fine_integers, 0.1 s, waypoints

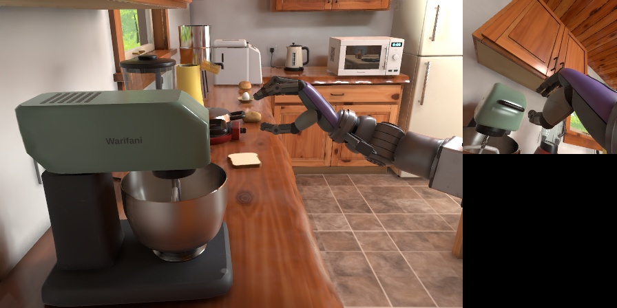R 422 591 311, 4 97 -24, 22 22 95, 42, tips 15 19 122, 21 76 123, 4 76 123, -12 77 120, -28 78 107. Camera -234 637 477, 93 2 -36, 2 -100 -1
42236,59092,31125,-2968,-23717,-18714,4182,1505,1904,12188,2119,7558,12263,407,7613,12259,-1241,7663,11981,-2756,7829,10696

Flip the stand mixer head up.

41718,59006,30824,-1657,-23661,-19170,4191,1513,1882,12189,2119,7661,12290,407,7659,12289,-1244,7730,11978,-2795,7797,10700
